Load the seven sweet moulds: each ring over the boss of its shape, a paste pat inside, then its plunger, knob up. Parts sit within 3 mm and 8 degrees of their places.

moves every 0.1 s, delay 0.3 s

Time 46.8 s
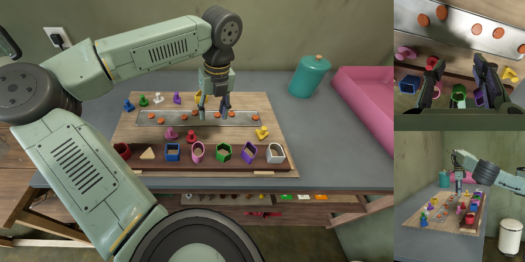C550 R510595356500600499596500527057e435546306 E500550

R488505552501488500500
R489505549501489500500
R492507539501491500500
R495508528501493501500
R497507516502496501500
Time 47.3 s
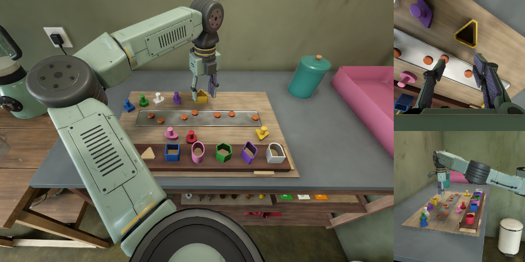C550 R503598383500600498588500548057e444548316 E500550

R499504507
hold
hold
hold
R500504500
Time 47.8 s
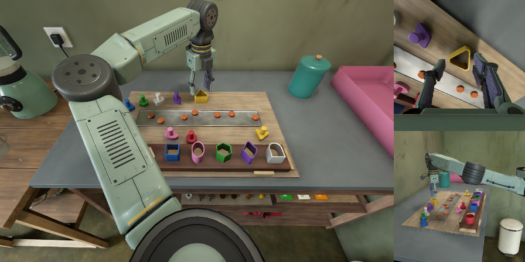C550 R502601391500600500584500554057e448549319 E500550

R500510500
R500514500
R501513500
R501510500
R500506500
R500503500
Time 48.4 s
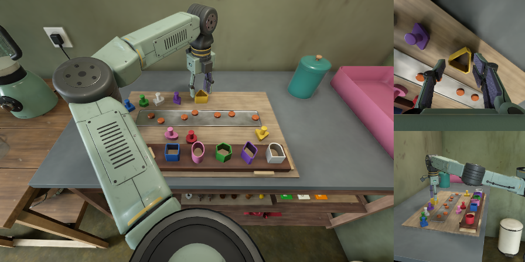C550 R502605391500600500584500554057e447551319 E500550

hold
R500500500500500500488
hold
hold
hold
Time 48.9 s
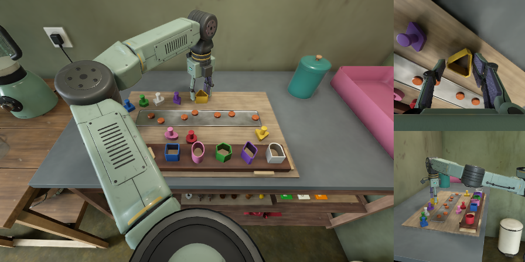C550 R502607391500600500584500553057e447552319 E500550

R500499500
R499492498
R497483495500500500497
R492473486
R486468476
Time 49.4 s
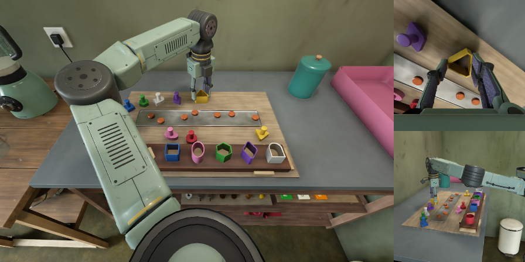C550 R502607391500600500584500553047e447552319 E500550

R479472464500501500500
R474481455e467492464
R471490450499501499500
R470497450499501499500
R470500449499501500500
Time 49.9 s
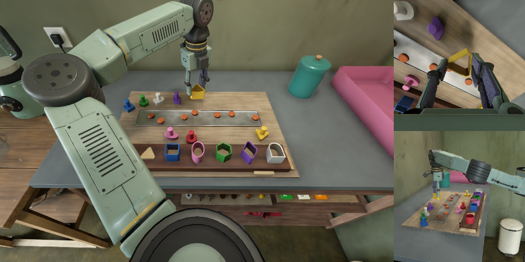C550 R495593379499600501585500553047e437545307 E500550

R471500450499501500500
R471500449498501500500
R470501449498501500500
R469501448499501500500e478511446
R470501449499501500500
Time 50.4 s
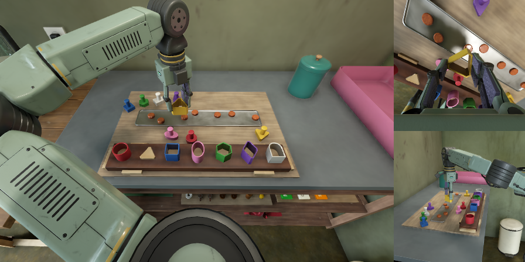C550 R480591353500600501586499551047e420545282 E500550

R472505452499501500500
R475510457499502500500e491509447
R482514468e497500455
R489515480e500499470
R495510491
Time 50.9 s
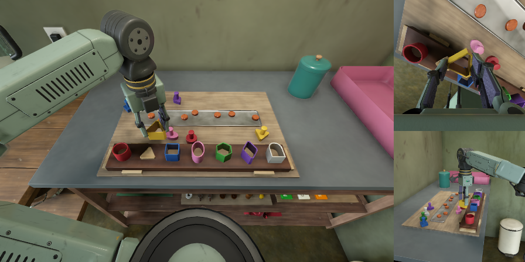C550 R465593328500600501587500550047e412551254 E500550

hold
hold
R500500500
R500501500
R499503500
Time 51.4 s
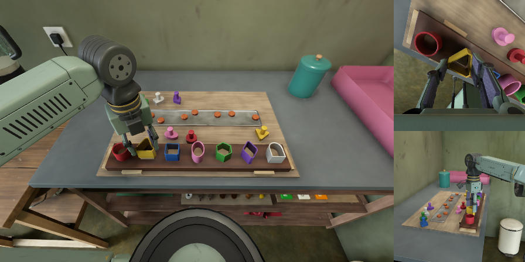C550 R461597320500600500587500549047e412550246 E500550

R499506500
R499507500
R500507500
R500505500
R500504500
hold
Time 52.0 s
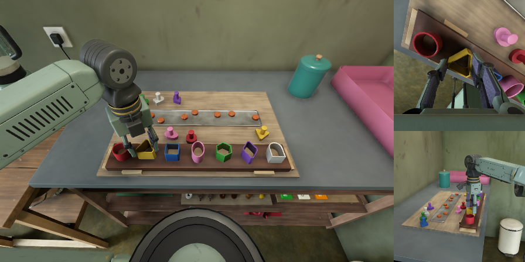C550 R460599320500600500587500549047e411551246 E500550

hold
R500500500500500500509
hold
hold
hold
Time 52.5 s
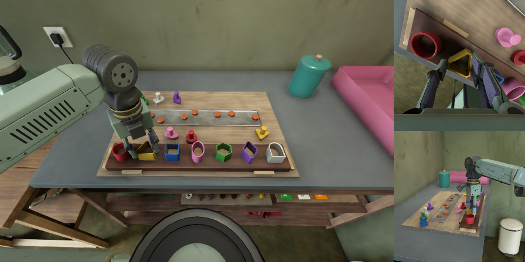C550 R460601320500600500587500549048e411552246 E500550

R500499500
R500493500
R500485501
R501480507500502500500
R502480516500504500478
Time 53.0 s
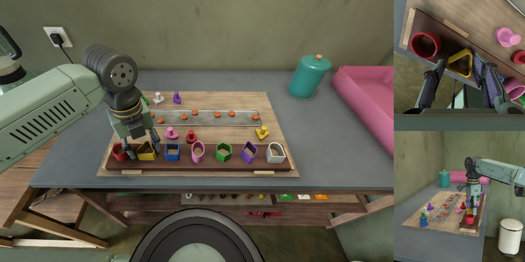C550 R460600320500600500587500549056e411551245 E500550

R504488530500508500500
R506495543500512500500
R507503553500515500500
R507508557500516500500
R507518556501516500500
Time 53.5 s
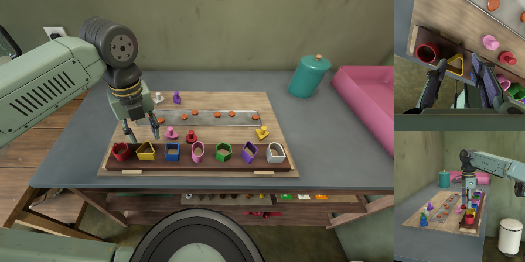C550 R462592332500600500592500539041e413548258 E500550

R506526549501514500500
R504527536501511500500
R503523524501507501500
R501514511
R500505504501501500500
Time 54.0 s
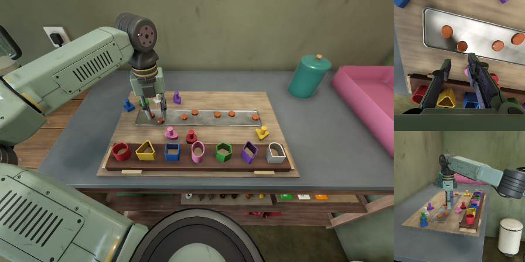C550 R465601357500600499599500515034e418552282 E500550

hold
hold
R501504497
R501507494
R501509495
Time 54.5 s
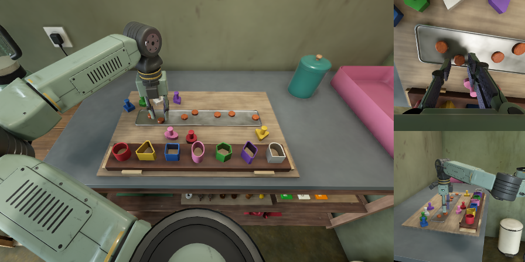C550 R465605360500600500599500512034e418554284 E500550

R501509498
R500507500
R500504500
hold
R500501500
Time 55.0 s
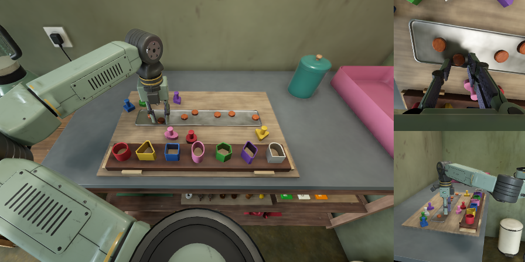C550 R466609358500600500599500512034e417556283 E500550

R500500500500500500491
R500500500
hold
hold
R500499500
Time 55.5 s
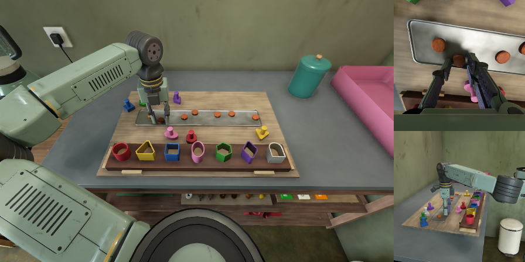C550 R466609358500600500599500512027e417556283 E500550

R500492499
R502483496
R505472486
R509466475
R514466463e496486479
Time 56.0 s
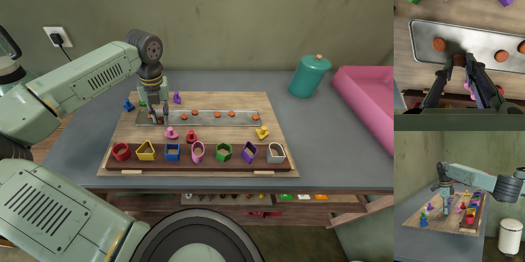C550 R466606358500600500599500512025e417555282 E500550

R518472455
R519483451
R519493450
R518499452
R516501457
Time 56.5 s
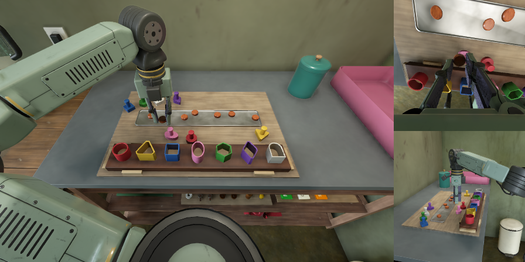C550 R472592341500600501599500512025e416549274 E500550

R512505468
R509510479
R504514491
R501515497
R500510499
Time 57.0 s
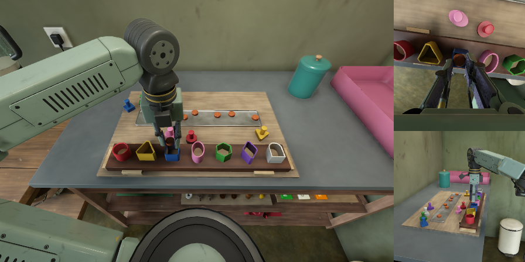C550 R480593320499600500599501512025e413547261 E500550

hold
hold
R500500501
R500500501500500500503
hold
R500499501500501500500
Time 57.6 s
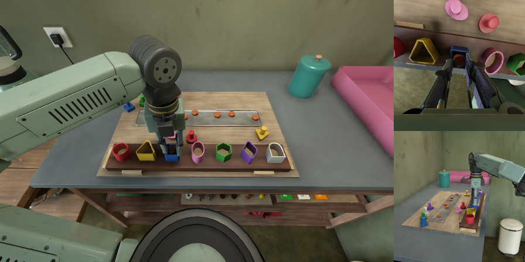C550 R481597319500600500599500512025e413549261 E500550

R501495506500504500500
R502490513500508500500
R504491526500515500500
R505495537500521500506
R506501547500526500500
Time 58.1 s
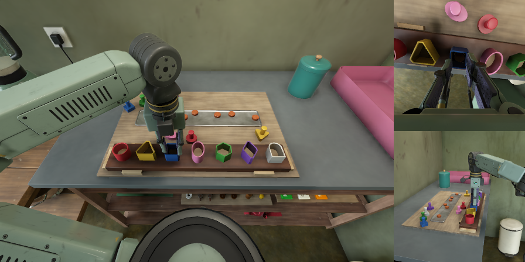C550 R481596320500600500600500510028e413549262 E500550

R506504550501529500500
R507506551501531500500e515505541
R507508551501530500500e518497536
R507513550501528500500
R505519545501526500500
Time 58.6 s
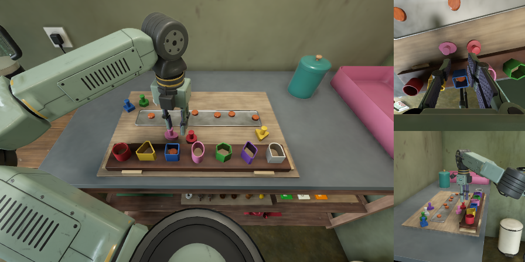C550 R483595339500600499596500472034e417551281 E500550

R504522532501519500500
R502520520501512500500
R501512509
R500505503501502500500
hold
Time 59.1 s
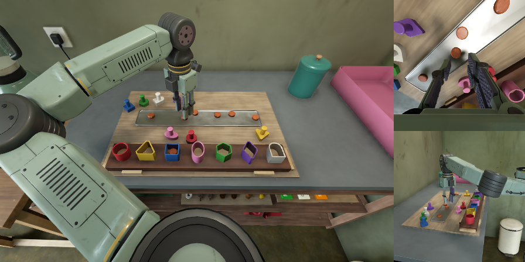C550 R487603363500600499572499431034e426556299 E500550

hold
R500503500
R500507500
R500509499
R500509499
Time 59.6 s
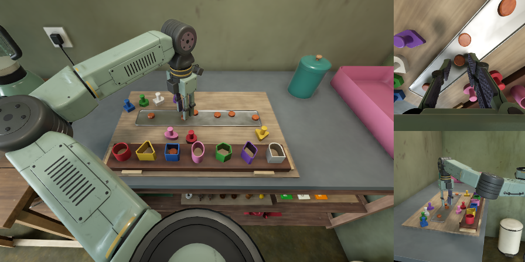C550 R487605365500600500570500428034e426557299 E500550

R500507500
R500505500
hold
hold
R500500500500500500490
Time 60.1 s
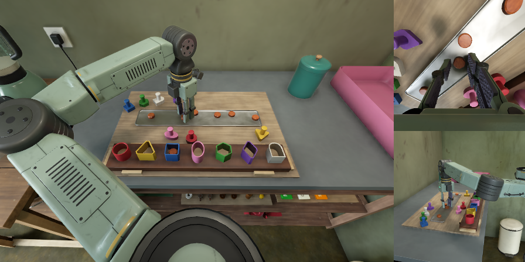C550 R487609365500600500570500428034e425559299 E500550

hold
hold
hold
R500498499
R501492495
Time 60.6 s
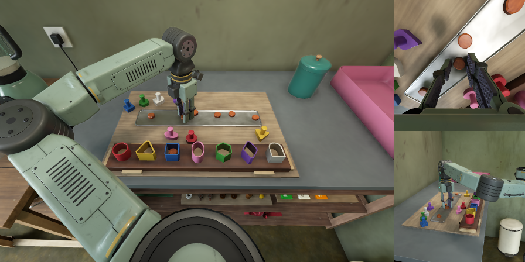C550 R487610364500600500570500428029e425559299 E500550

R503483488
R507473475
R511467464
R513469455
R514476451
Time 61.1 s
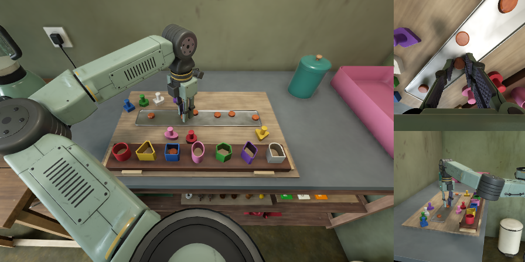C550 R488605361500600500570500428025e424556297 E500550

R514487450
R513496451
R513500453
R512501457
R509502469
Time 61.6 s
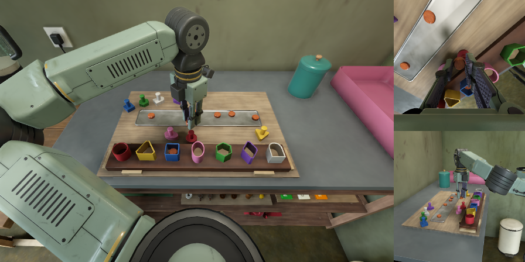C550 R495593338500600501570501428025e421549286 E500550

R506505480
R503509491
R501511497
R500508500
hold
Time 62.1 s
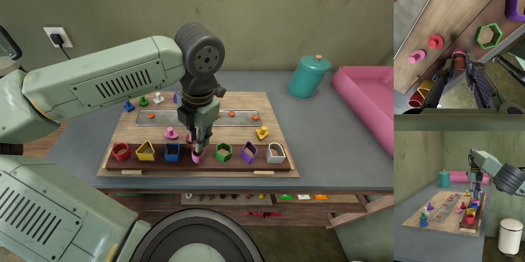C550 R499594321500600500570501428025e419548282 E500550

hold
hold
R500500500500500500504
hold
R501497503
R504491509
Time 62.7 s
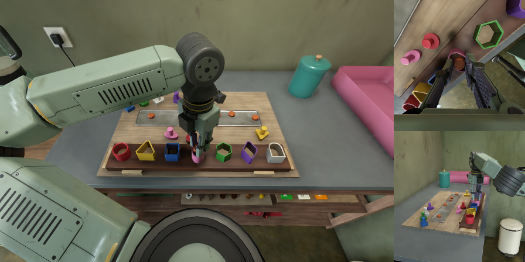C550 R499597321500600500570500428025e419549282 E500550

R508488520
R513489533
R517497544500500500505
R520507549
R521514552
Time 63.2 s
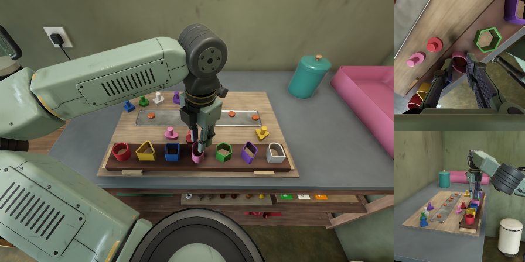C550 R501594327500600500570500428029e423546288 E500550

R522517554
R521517553
R519517548
R515516539
R511515528
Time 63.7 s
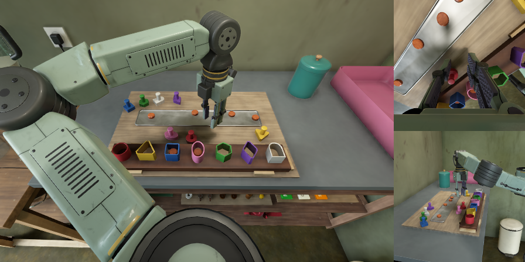C550 R512598352500600499570499428034e437547308 E500550

R505510515
R502505506
hold
hold
R500504500
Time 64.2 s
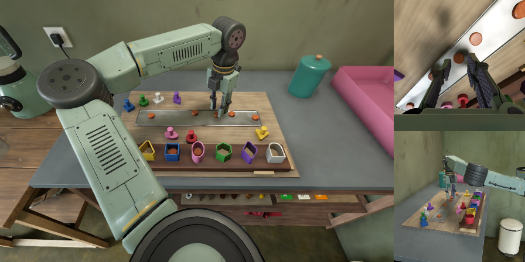C550 R518605367500600499570499428034e444550316 E500550

R500508500
R500510500
R500509500
R500506500
R500504500
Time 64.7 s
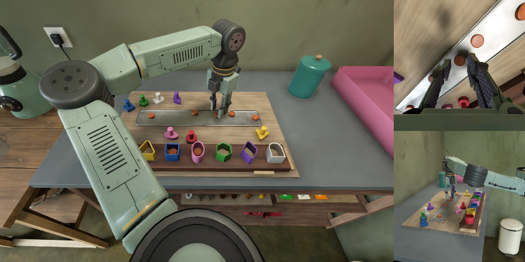C550 R518607367500600500570500428034e444551316 E500550

R500502500
hold
R500500500500500500491
hold
hold
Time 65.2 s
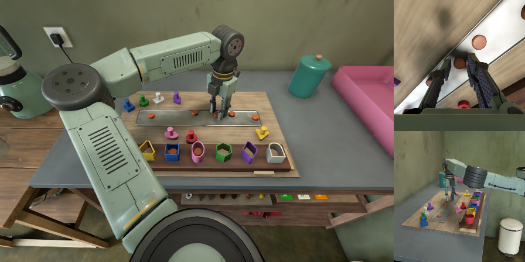C550 R518610368500600500570500428034e443552316 E500550

hold
R500499499
R502492494
R505484486
R511478473e498490495
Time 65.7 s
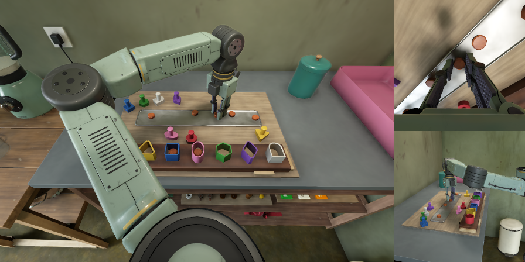C550 R518609367500600500570500428025e443552316 E500550

R516478461
R519480453
R521482448
R522482445
R521483446e506486497
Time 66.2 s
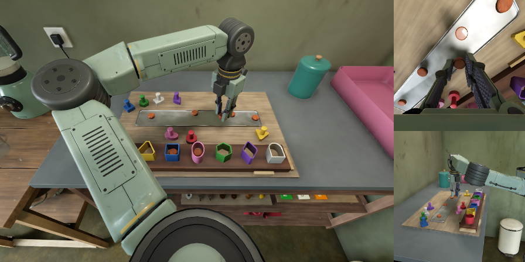C550 R523601355500600500570500428025e443547313 E500550

R520484449e508500506
R518487455e510502509
R514497467e508500507
R509507479
R504515490
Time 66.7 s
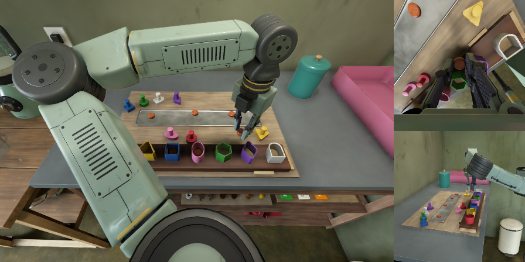C550 R533592328500600501570501428025e445542313 E500550

R502516497
R501511499
R500504500
hold
hold
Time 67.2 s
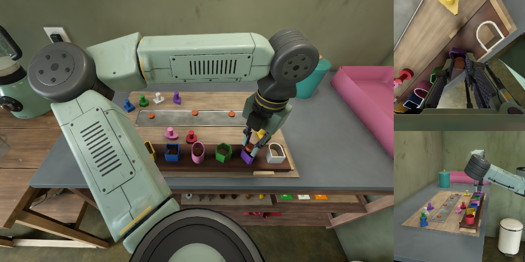C550 R537597320500600500570500428025e447543315 E500550

hold
R501500500
hold
hold
hold
R500500500500500500503
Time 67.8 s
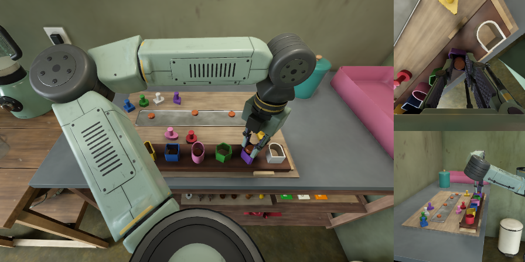C550 R537597320500600500570500428025e447543315 E500550

hold
R501497504
R504492510
R508489521
R513491534
R517495546500500500506
